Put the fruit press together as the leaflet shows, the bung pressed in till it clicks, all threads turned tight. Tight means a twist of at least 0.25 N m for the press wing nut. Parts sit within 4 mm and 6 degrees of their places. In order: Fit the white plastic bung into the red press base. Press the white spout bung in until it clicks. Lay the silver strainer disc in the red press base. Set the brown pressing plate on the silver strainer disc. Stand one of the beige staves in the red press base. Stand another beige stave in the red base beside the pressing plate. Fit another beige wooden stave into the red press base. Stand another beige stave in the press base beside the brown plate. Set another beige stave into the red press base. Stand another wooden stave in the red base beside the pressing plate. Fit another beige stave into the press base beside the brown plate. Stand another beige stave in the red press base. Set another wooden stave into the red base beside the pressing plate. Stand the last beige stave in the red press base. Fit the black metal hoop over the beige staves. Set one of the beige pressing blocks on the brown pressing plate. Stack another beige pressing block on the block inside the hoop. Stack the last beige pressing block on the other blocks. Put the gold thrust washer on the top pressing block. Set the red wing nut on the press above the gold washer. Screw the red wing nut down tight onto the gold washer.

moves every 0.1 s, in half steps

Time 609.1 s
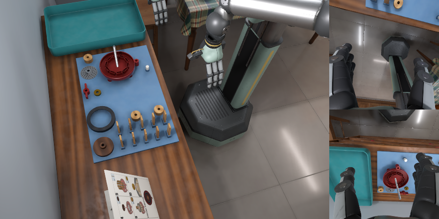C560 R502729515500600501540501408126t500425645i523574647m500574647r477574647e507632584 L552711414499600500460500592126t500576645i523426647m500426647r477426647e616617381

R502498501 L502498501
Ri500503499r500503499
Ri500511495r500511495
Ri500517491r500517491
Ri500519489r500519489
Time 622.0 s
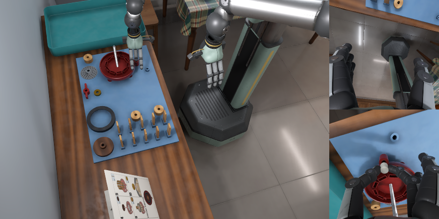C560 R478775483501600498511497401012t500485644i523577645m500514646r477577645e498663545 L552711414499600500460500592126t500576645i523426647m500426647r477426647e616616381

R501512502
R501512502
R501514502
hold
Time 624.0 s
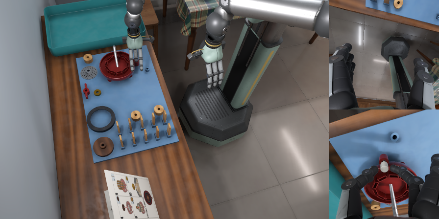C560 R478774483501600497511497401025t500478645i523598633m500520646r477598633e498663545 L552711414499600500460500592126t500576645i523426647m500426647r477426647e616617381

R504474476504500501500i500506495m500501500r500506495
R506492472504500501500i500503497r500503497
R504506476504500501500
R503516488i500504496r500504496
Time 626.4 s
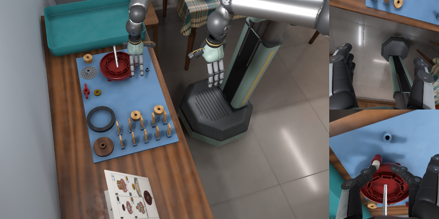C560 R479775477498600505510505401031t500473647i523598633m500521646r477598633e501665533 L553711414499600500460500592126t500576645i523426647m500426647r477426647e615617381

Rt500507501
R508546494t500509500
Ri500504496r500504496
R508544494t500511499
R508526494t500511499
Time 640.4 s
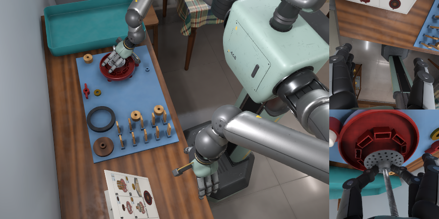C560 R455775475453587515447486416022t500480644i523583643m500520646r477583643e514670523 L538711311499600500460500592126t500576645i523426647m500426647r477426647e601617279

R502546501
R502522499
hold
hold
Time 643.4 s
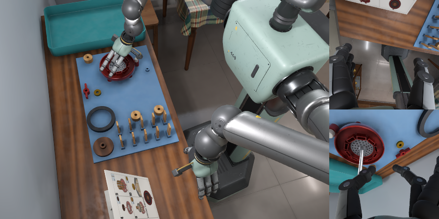C560 R458750452461592503465489407036t500473645i523602629m500526647r477602629e506663516 L537711311499600500460500592126t500576645i523426647m500426647r477426647e601617279

R489526404499472489500
R492528402499472487500
R489526404499472487500
R488526401499470487500t500499500m500501500
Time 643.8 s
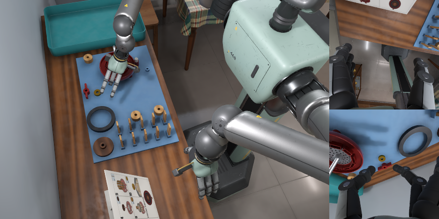C560 R455756431469595496485491402037t500472645i523602629m500527647r477602629e494663500 L538711311499600500460500592126t500576645i523426647m500426647r477426647e602617279

R487528403501470488500
R490528402504470487500e459504401
R488528401504470487500
R488526401503472488500t500499500
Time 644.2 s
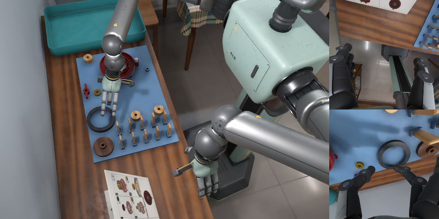C560 R452763409481598493507494400039t500471645i523602629m500527647r477602629e486664479 L538711311499600500460500592126t500576645i523426647m500426647r477426647e602617279

R489528404503472488500
R488528401505470489500
R488528401507470491500
R487528403507470491500m500501500
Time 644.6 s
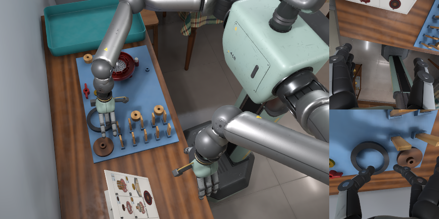C560 R450770388491599494527497404039t500471645i523602629m500527647r477602629e483669454 L538711311499600500460500592126t500576645i523426647m500426647r477426647e602617279

R487528403507470490500e520522352
R490528408508472492500e536522342
R490532423506478493500e549530352
R493536442505482495500e563548370
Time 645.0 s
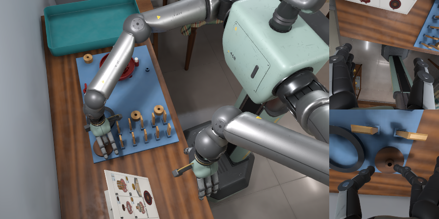C560 R448777368500600499546499411040t500470645i523602629m500528647r477602629e490674423 L538712311499600500460500592126t500576645i523426647m500426647r477426647e602617279

R495522467
R499504489499496502500
hold
hold
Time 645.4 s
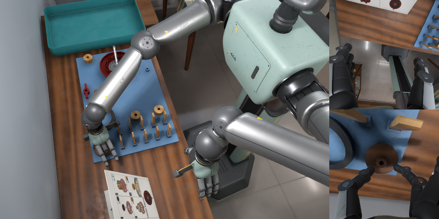C560 R447780363500600500551500414040t500470645i523602629m500528647r477602629e495678413 L538711311499600500460500592126t500576645i523426647m500426647r477426647e602617279

hold
hold
R503500503
R504500507
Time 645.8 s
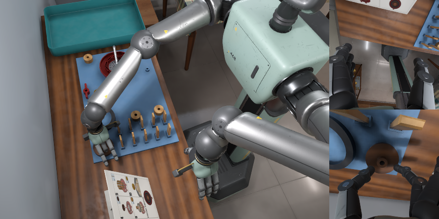C560 R447780363500600500551500414040t500470645i523602629m500528647r477602629e495678413 L538711311499600500460500592126t500576645i523426647m500426647r477426647e602617279

hold
hold
hold
hold
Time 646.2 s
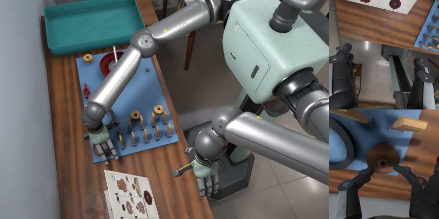C560 R447780364500600500551500414040t500470645i523602629m500528647r477602629e495678414 L538711311499600500460500592126t500576645i523426647m500426647r477426647e602617279

R501512502
R501528504502502501500
R503534505
R501528504500500500500
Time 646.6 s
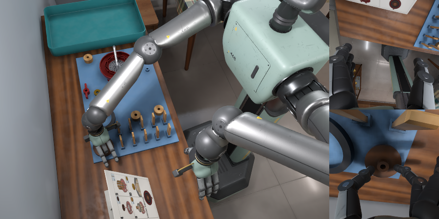C560 R446785363500600501550501413040t500470645i523602629m500528647r477602629e498683410 L538711311499600500460500592126t500576645i523426647m500426647r477426647e602617279

R503516505
hold
R505500505
Rt500501500m500499500
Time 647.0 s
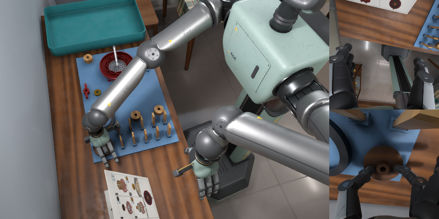C560 R446787363500600501550500414040t500470645i523602629m500528646r477602629e500685408 L538711311499600500460500592126t500576645i523426647m500426647r477426647e602617279

R503500505t500505500m500496500
hold
Rm500496500
Rt500505500m500496500
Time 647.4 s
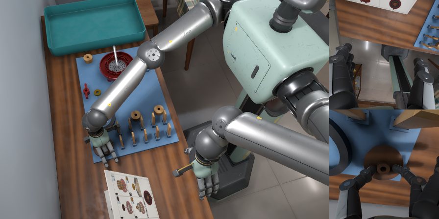C560 R446787363500600501550501413034t500474645i523602629m500525646r477602629e500686408 L538711311499600500460500592126t500576645i523426647m500426647r477426647e602617279

Rm500496500
Rt500505500m500496500
Rt500505500m500496500
Rt500505500m500501500
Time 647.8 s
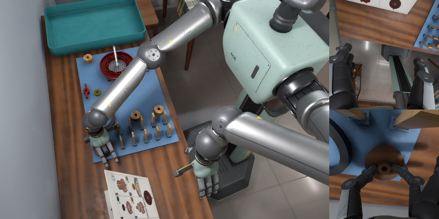C560 R446787363500600501550501413027t500478645i523602629m500522646r477602629e500686408 L538711311499600500460500592126t500576645i523426647m500426647r477426647e602617279

Rt500505500
Rt500505500m500501500
Rt500505500
Rt500505500m500500501
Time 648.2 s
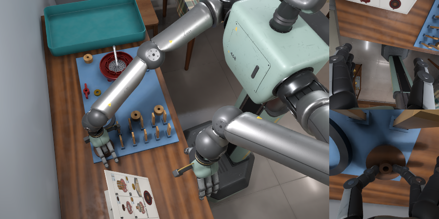C560 R446787363500600501550501413026t500482645i523602629m500525647r477602629e500686408 L538711311499600500460500592126t500576645i523426647m500426647r477426647e602617279

Rt500503500
Rt500502499i500499501m500494499r500499501
Rt500504498i500496504m500490497r500496504
R505500505i500494505m500490497r500494505
R505484505t500506498i500494505m500490497r500494505
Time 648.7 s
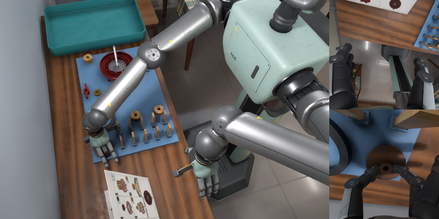C560 R446787363500600501550501413023t500483645i523599632m500524646r477599632e500686408 L538711311499600500460500592126t500576645i523426647m500426647r477426647e602617279

R505466505i500494505r500494505
R503454505t500505498i500493505m500492498r500493505
R505456505t500503499i500495503m500494499r500495503
R505472505t500504499i500499501r500499501
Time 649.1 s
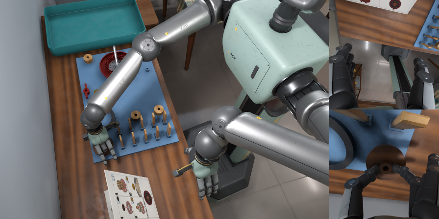C560 R446780363500600501550501414023t500483645i523591638m500524647r477591638e496679412 L538711311499600500460500592126t500576645i523426647m500426647r477426647e602617279

R505488505i500498501m500492498r500498501
Rt500505499m500491498
Rt500506498i500498501m500491497r500498501
Ri500496502r500496502
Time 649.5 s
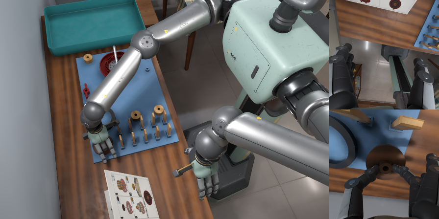C560 R446778364500600501550501414023t500483645i523589639m500523647r477589639e495678413 L538711311499600500460500592126t500576645i523426647m500426647r477426647e602617279

Ri500495503r500495503
hold
R504498507i500496502r500496502
hold
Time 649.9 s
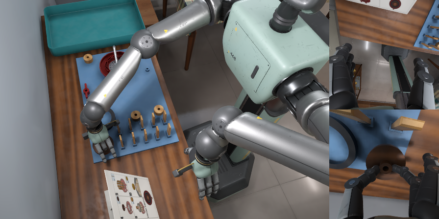C560 R446779364500600501550501413023t500483645i523583642m500523646r477583642e495678413 L538711311499600500460500592126t500576645i523426647m500426647r477426647e602617279

hold
hold
B500499500
B499491500
B497477500
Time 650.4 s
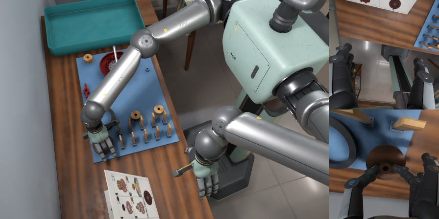C560 R446778365500600501550501413023t500483645i523582643m500523646r477582643e495678415 L538712311499600500460499592126t500576645i523426647m500426647r477426647e601617280

B495461501
B493451501
B492446500
B493449500
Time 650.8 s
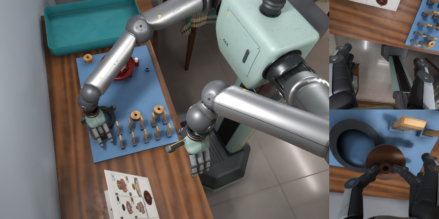C560 R440779384500600501550500414023t500483645i523582643m500523646r477582643e489677434 L532711332499600500460500592126t500576645i523426647m500426647r477426647e596616299

B494458500
B496472500
hold
hold
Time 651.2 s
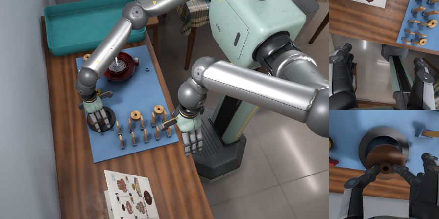C560 R437779398500600500550500414023t500483645i523582643m500523646r477582643e486678446 L528711345499600499460501592126t500576645i523426647m500426647r477426647e593617311

hold
hold
R499496510500500500500
hold
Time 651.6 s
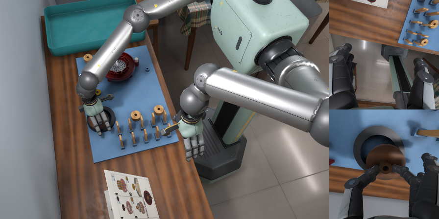C560 R437778395500600501550501414023t500483645i523582643m500523646r477582643e486678445 L529712342499600500460499592126t500576645i523426647m500426647r477426647e593617310

hold
R506498502
R506498500
hold
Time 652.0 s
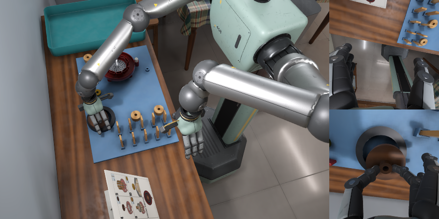C560 R437779396500600501550501414023t500483645i523582643m500523646r477582643e486678445 L529711343499600500460500592126t500576645i523426647m500426647r477426647e593617311

R504492507500498500500 L500498500
R509472534500490500500 L493498488
R514446562500478500500 L488498470
R517436581498470499500 L478498450
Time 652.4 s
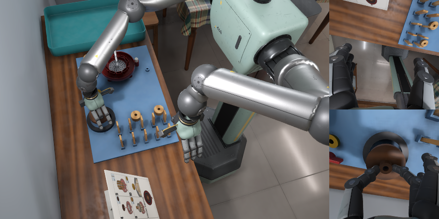C560 R439773402500600502557501418023t500483645i523582643m500523646r477582643e480671456 L527712339499600500460500592126t500576645i523426647m500426647r477426647e593617310

R521442589498466499500 L472498430
R522446591500464500500 L467498418
R522448591500462500500 L464498413
R520448593501464498500 L465498416e475510499
